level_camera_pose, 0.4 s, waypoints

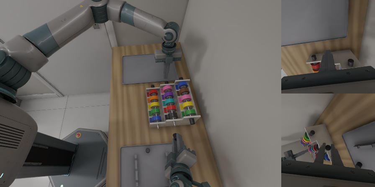R 143 647 114, 16 66 73, -49 70 -53, 21. L 122 657 472, 1 98 -21, 100 0 7, 0. Base. Camera 1556, -3 88 48, 100 3 0
R536662278516566573451570447021 L530664368501598479600500507000 B500500500

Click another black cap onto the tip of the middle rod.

R537664283517540590441577477000
